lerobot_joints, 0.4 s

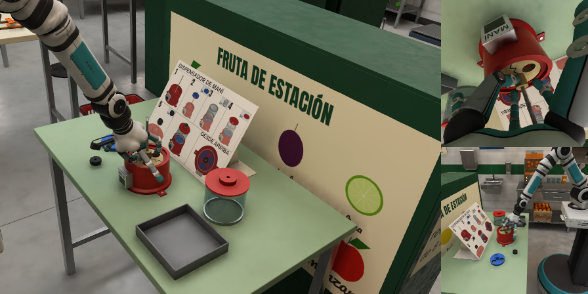R joints -20 30 119 -5 4 5, 595 190 98, 43 15 -89, 84 30 45, 46, tips 0 2 140, 112 -36 129, 27 37 147, -26 37 146, -112 -36 130. Torso joints 657. Camera 130 -802 843, 51 67 -54, 83 -56 9
{"j1.pos": -19.6, "j2.pos": 30.1, "j3.pos": 119.1, "j4.pos": -4.6, "j5.pos": 3.8, "j6.pos": 4.7, "grip.pos": 29, "thumb_x.pos": 0.0, "thumb_y.pos": 2.3, "thumb_z.pos": 139.9, "index_x.pos": 111.6, "index_y.pos": -36.3, "index_z.pos": 129.2, "middle_x.pos": 26.6, "middle_y.pos": 36.8, "middle_z.pos": 146.7, "ring_x.pos": -26.4, "ring_y.pos": 36.9, "ring_z.pos": 146.4, "little_x.pos": -112.0, "little_y.pos": -36.4, "little_z.pos": 129.5, "t1.pos": 657.0}

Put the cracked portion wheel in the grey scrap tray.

{"j1.pos": -19.7, "j2.pos": 30.5, "j3.pos": 119.0, "j4.pos": -5.4, "j5.pos": 3.4, "j6.pos": 5.6, "grip.pos": 27, "thumb_x.pos": 0.0, "thumb_y.pos": 2.4, "thumb_z.pos": 140.0, "index_x.pos": 112.0, "index_y.pos": -36.4, "index_z.pos": 128.9, "middle_x.pos": 23.4, "middle_y.pos": 32.6, "middle_z.pos": 146.7, "ring_x.pos": -23.7, "ring_y.pos": 32.7, "ring_z.pos": 146.4, "little_x.pos": -112.0, "little_y.pos": -36.3, "little_z.pos": 129.6, "t1.pos": 657.0}
